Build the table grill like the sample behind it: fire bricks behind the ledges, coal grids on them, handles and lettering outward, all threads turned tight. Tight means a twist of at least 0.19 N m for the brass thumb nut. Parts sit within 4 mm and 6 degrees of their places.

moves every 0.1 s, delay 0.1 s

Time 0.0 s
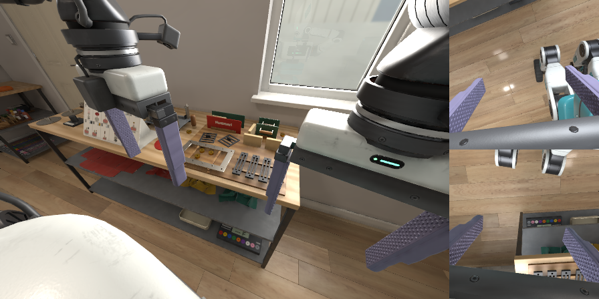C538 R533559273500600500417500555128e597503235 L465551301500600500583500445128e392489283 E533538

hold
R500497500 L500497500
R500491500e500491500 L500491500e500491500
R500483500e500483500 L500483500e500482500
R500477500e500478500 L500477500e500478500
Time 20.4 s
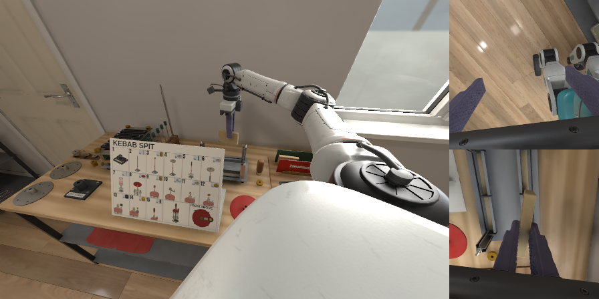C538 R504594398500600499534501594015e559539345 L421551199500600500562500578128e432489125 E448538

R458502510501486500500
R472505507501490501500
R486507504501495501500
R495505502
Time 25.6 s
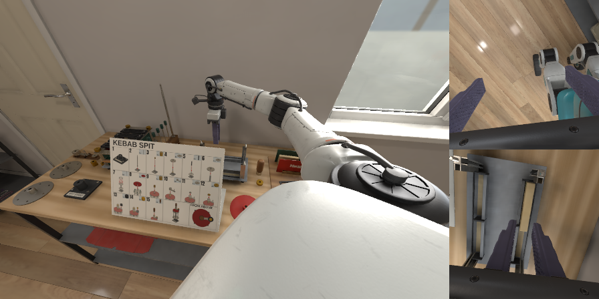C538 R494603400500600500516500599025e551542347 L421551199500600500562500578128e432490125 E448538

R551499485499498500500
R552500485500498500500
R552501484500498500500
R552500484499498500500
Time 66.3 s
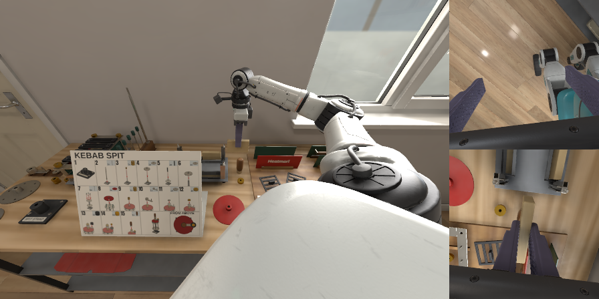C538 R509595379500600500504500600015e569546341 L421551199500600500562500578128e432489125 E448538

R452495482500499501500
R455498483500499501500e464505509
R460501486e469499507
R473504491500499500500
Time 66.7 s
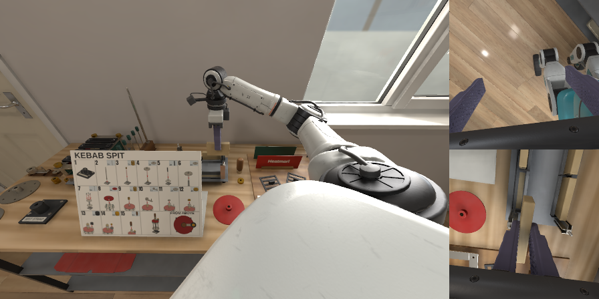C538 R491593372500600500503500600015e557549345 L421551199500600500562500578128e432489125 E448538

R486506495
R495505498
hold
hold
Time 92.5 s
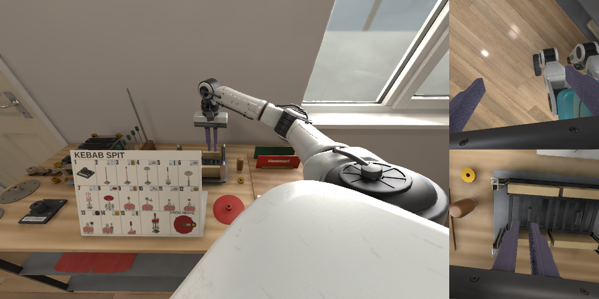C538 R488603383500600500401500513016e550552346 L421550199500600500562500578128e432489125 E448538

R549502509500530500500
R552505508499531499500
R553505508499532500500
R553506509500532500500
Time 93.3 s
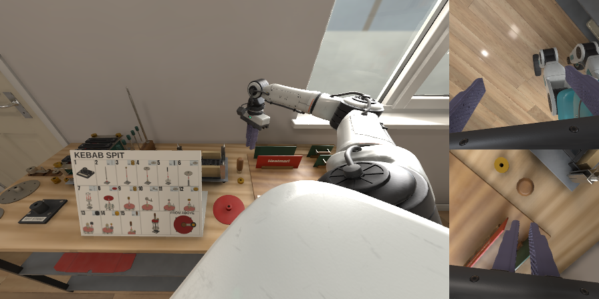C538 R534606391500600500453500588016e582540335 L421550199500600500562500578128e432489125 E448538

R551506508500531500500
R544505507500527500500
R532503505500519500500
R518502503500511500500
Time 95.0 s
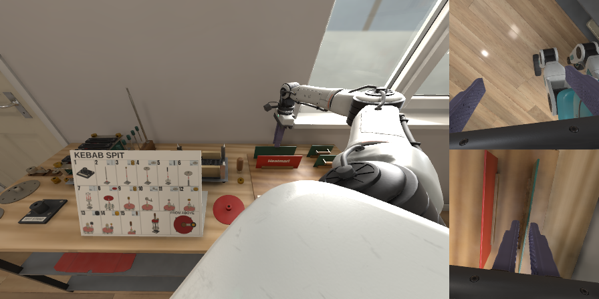C538 R567613403500600500501500600016e587536332 L421550199500600500562500578128e432489125 E448538

R501515500
R501508500
R500503500
hold
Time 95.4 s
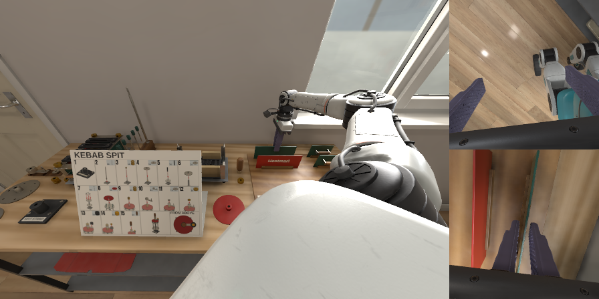C538 R568620404500600500501500600016e586537332 L421550199500600500562500578128e432489125 E448538

hold
R500500500500500500484
hold
hold
hold
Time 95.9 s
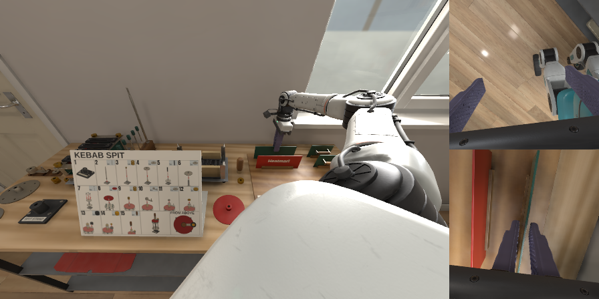C538 R568620404500600500501500600008e586537332 L421550199500600500562500578128e432489125 E448538

hold
hold
R500496500
R500492500
R500482500
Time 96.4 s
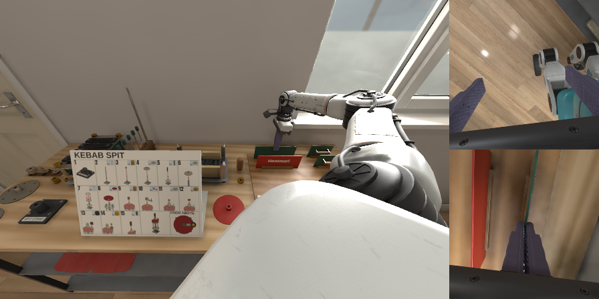C538 R568619404501600500502500600003e586537332 L421550199500600500562500578128e432489124 E448538

R499473500
R500461501
R499454501
R494454500
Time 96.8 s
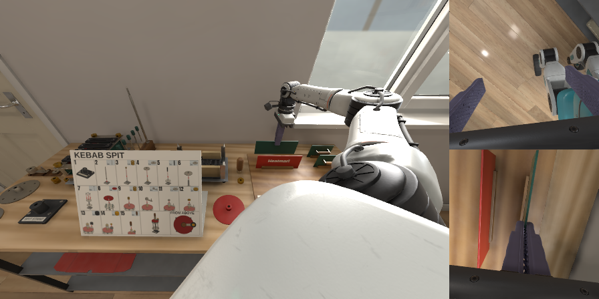C538 R567608404501600500501500600003e587535331 L421550199500600500562500578128e432489125 E448538

R485460499
R470473498
R457486497
R449493497
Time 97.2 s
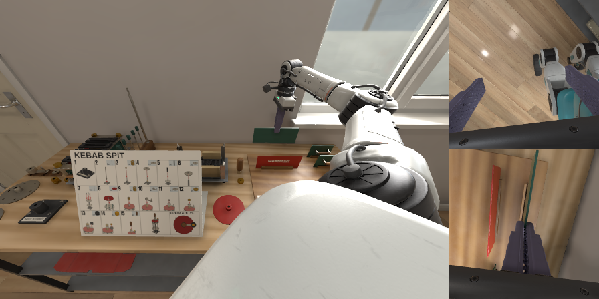C538 R560592404500600500502500600003e585537333 L421550199500600500562500578128e432489125 E448538

R447495497e473514516
R446495497e471511514
R446495497
R447496496
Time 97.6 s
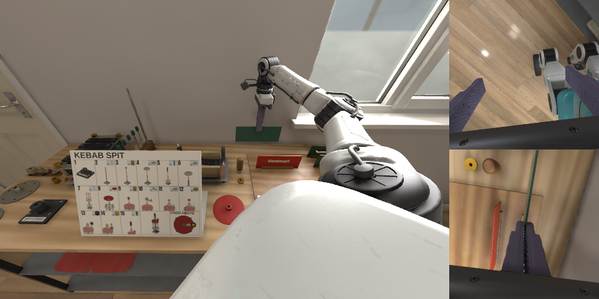C538 R538589402501600500502500600003e573543340 L421550199500600500562500578128e432489125 E448538

R447496497
R446495497
R446495496e461498508
R447495497e460495506
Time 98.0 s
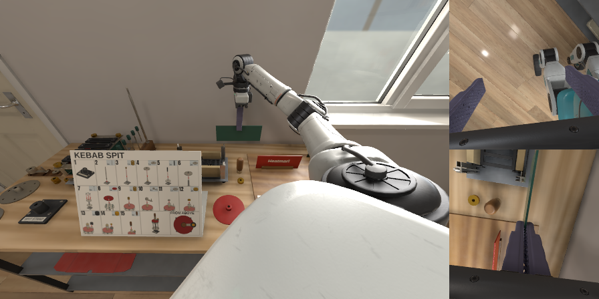C538 R514588401501600500502500600003e556547345 L421550199500600500562500578128e432489125 E448538

R447494497500500501500e457493504
R447495497
R447496497
R451498497
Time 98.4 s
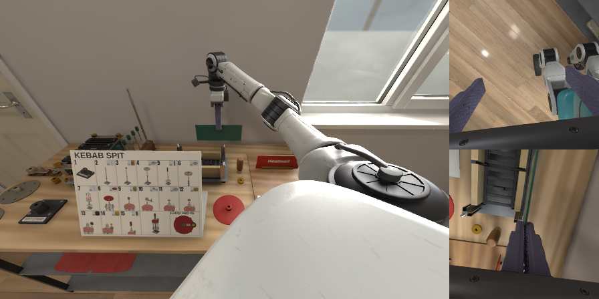C538 R491586400500600499502501600003e537544347 L421550199500600500562500578128e432489125 E448538

R457500497
R471504498
R485506499
R494504500
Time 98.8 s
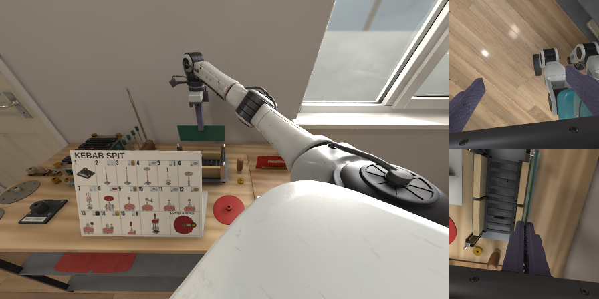C538 R472587399500600500502500600003e520540345 L421551199500600500562500578128e432489125 E448538

hold
hold
hold
R501506500500500502500
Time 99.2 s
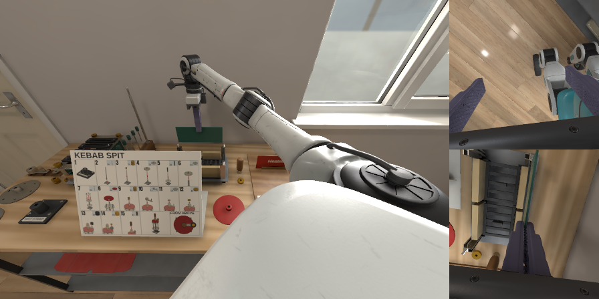C538 R471588399500600500502500600003e518540344 L421551199500600500562500578128e432489125 E448538

R501512499500501504500
R501514499500501503500
R501511499500500502500
R501507500
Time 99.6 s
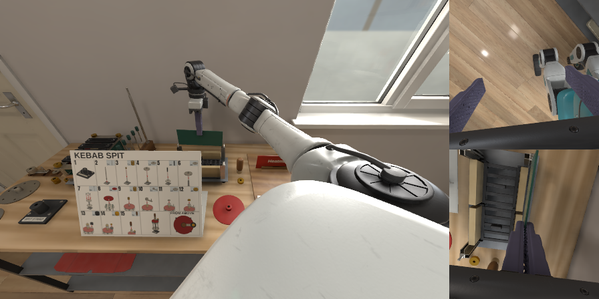C538 R471594399496600500502500600003e524545345 L421550199500600500562500578128e432489125 E448538

R503503500
R503502500500500499500
R502503500500500498500
R500504500500500496500
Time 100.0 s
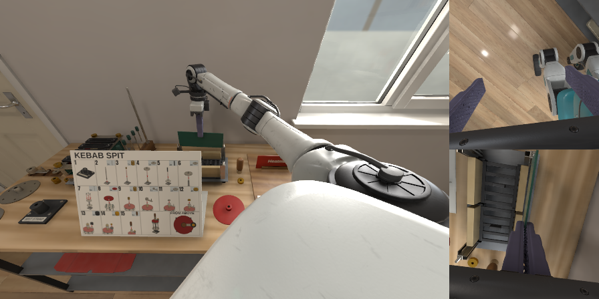C538 R472595399496600500502500600003e524546345 L421551199500600500562500578128e432489125 E448538

R499504500500500496500
R499504500
R500504500500500499500
hold
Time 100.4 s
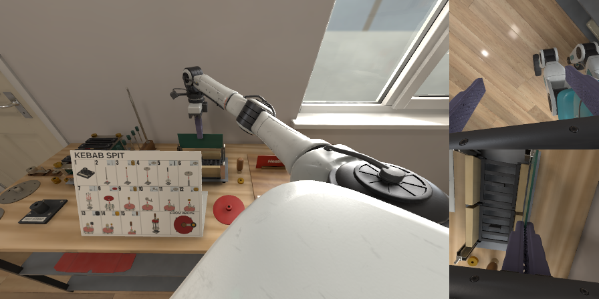C538 R471598399500600500502500600003e521545345 L421551199500600500562500578128e432489125 E448538

R500500499
hold
hold
R500504500
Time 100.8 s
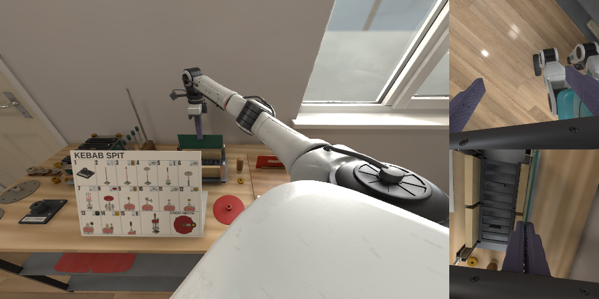C538 R471598399500600500502500600003e521546345 L421551199500600500562500578128e432489125 E448538

R500510500
R500517500
R500522500
R500525500
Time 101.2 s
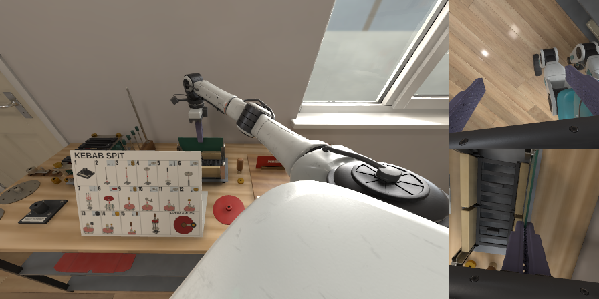C538 R471604399500600500502500600003e521548344 L421551199500600500562500578128e432489125 E448538

R500525499
R500520499
R500515500
R500509500
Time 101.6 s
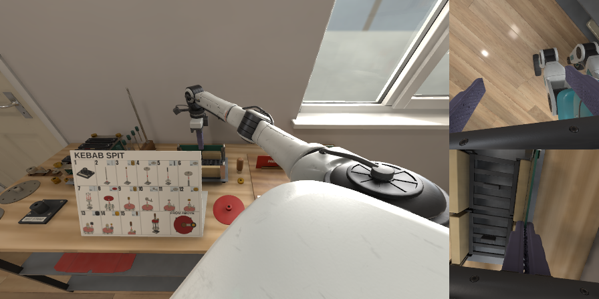C538 R471614399500600500502500600003e522553344 L421551199500600500562500578128e432489125 E448538

R500504500
hold
R500499500
hold
hold
R500500500500500500510
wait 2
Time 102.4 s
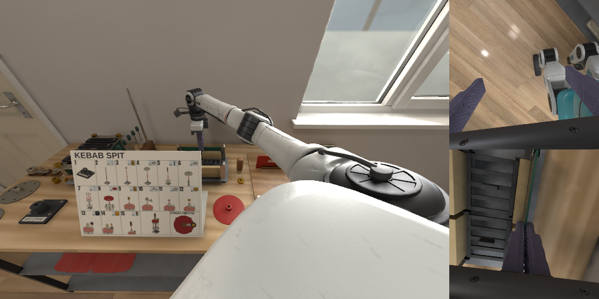C538 R471616399500600500502500600003e521554344 L421551199500600500562500578128e432489125 E448538

hold
hold
hold
R500497500
R500492500
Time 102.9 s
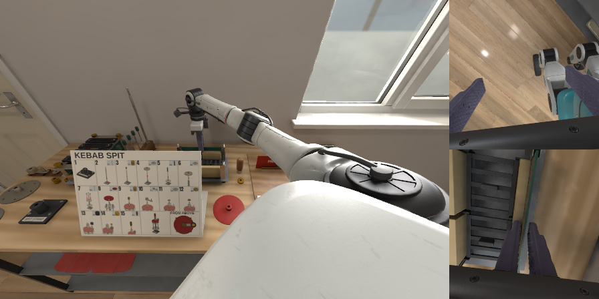C538 R471616399500600500502500600013e521554344 L421551199500600500562500578128e432489125 E448538

R501482499
R503470499
R513468497500500500504
R527477493
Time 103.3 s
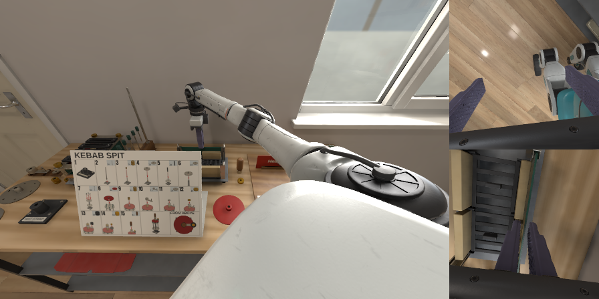C538 R472609399500600500502500600013e523551344 L421551199500600500562500578128e432489125 E448538

R541491489e549511504
R550500487
R553504486
R554505485
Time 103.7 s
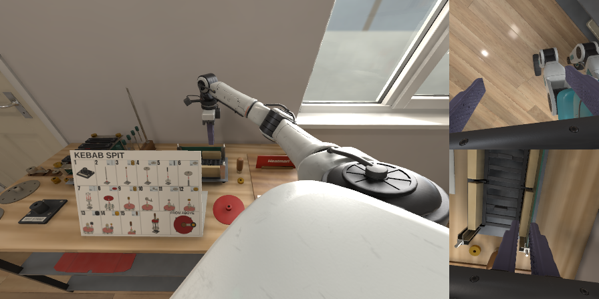C538 R488603395500600501502499600017e543553346 L421550199500600500562500578128e432489125 E448538

R554505485
R555505485
R555505486
R554505486499499500500
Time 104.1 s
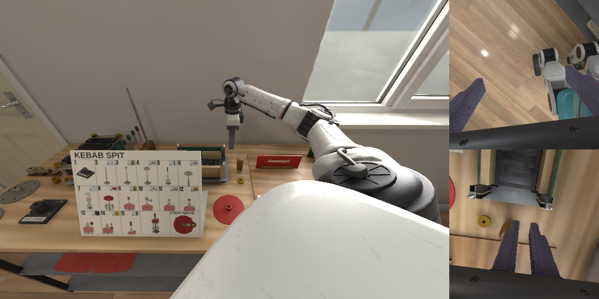C538 R511605388500600501502499600017e569550341 L421550199500600500562500578128e432489125 E448538

R553505485
R553505485
R554504486
R553504487
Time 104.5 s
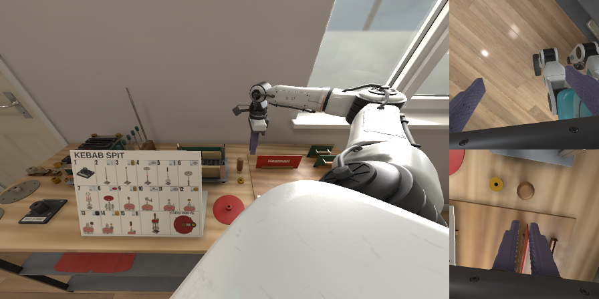C538 R538607381500600501501499600017e592526326 L421550199500600500562500578128e432489125 E448538

R546503488
R534502491e512483481
R520502495e507494490
R508501498
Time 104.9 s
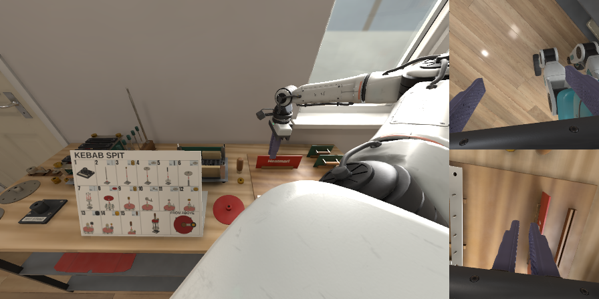C538 R555608376500600501501499600017e597517318 L421550199500600500562500578128e432489125 E448538

hold
R500500500
hold
R503500503
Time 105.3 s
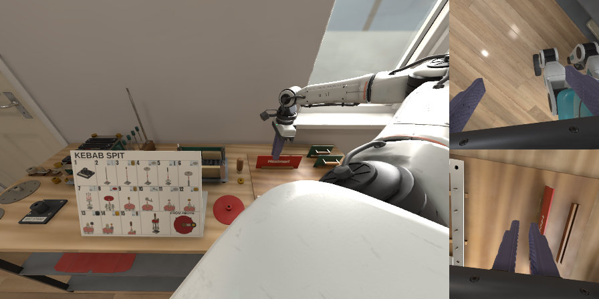C538 R557609376500600500501500600017e598517317 L421551199500600500562500578128e432489125 E448538

R507500507
R513501512
R520501518
R521505519
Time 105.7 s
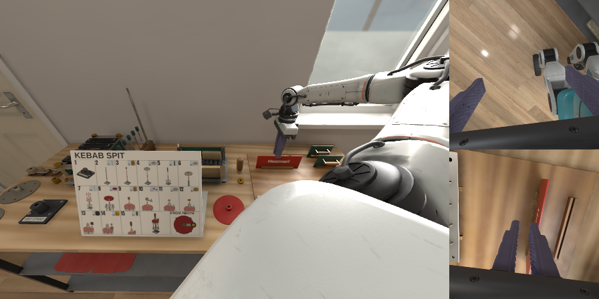C538 R561609379500600500501500600017e598518318 L421551199500600500562500578128e432490125 E448538

R516514515
R510521509
R504523504
R501519501
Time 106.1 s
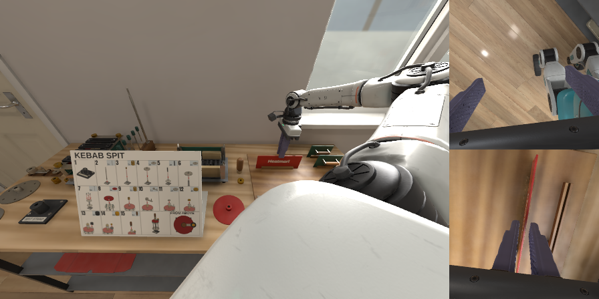C538 R567616385500600500501500600017e596521321 L421551199500600500562500578128e432490125 E448538

R500512500
R500506500
hold
hold
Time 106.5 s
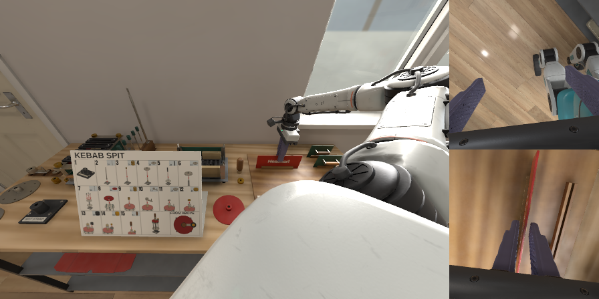C538 R567620385500600500501500600017e595523322 L421551199500600500562500578128e432490125 E448538

R500500500500500500483
hold
hold
hold
hold
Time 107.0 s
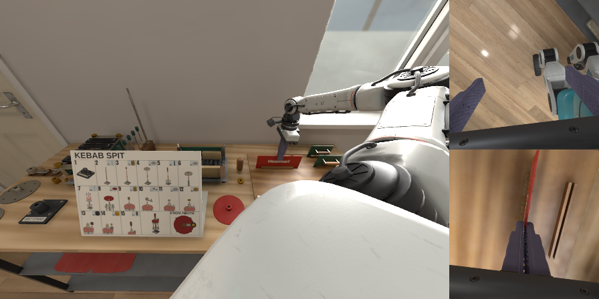C538 R567620385500600500501500600003e595523322 L421551199500600500562500578128e432489125 E448538

hold
R500496500
R500491499
R500482500
R499473500
R500461500
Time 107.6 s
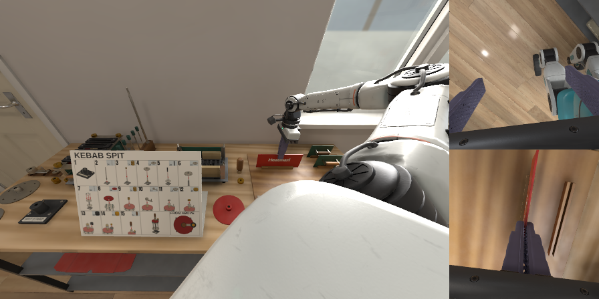C538 R567615385500600500501500600003e596520321 L421551199500600500562500578128e432489125 E448538

R499453500e505492491
R493454498
R484461496
R470474494
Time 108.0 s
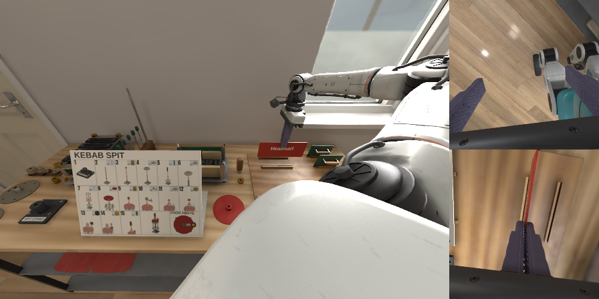C538 R565596384500600500501500600003e597517318 L421550199500600500562500578128e432489125 E448538

R457486492
R449493490
R447495490
R446496489
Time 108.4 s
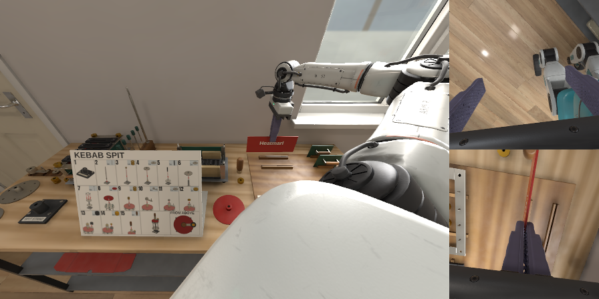C538 R549590381501600500501500600003e594520322 L421550199500600500562500578128e432489125 E448538

R446496489
R447496490
R447496490e458557528
R446495490500501501500e454541523
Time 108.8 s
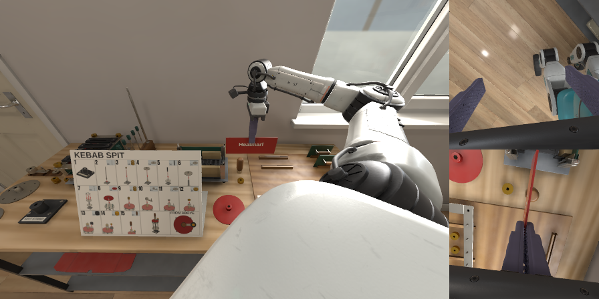C538 R523589376501600500501500600003e579544337 L421550199500600500562500578128e432489125 E448538

R446494489e452520520
R446495489e456507516
R447495489e456498514
R447495489e458493511
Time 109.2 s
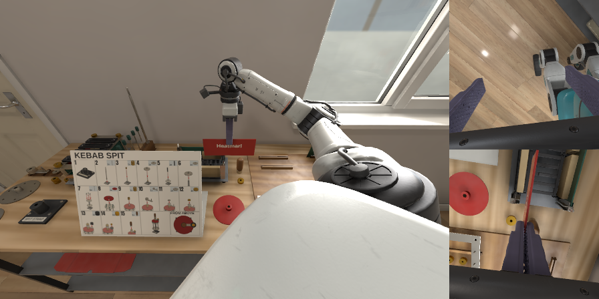C538 R502587373501600500502500600003e564550343 L421551199500600500562500578128e432489125 E448538

R447495489e460489508
R450497490e462485506
R456500491e469485503
R470504494e481490501
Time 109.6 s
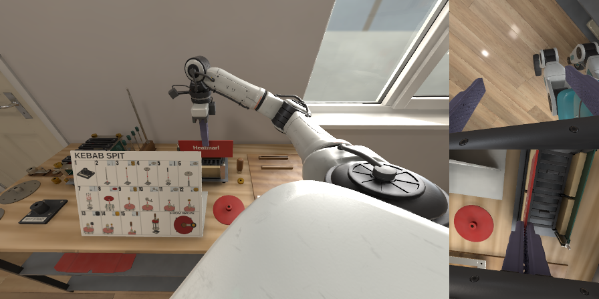C538 R479586368501600500502500600003e545545347 L421551199500600500562500578128e432489125 E448538

R485507497e490495501
R495505499e499499500
R499500500
hold
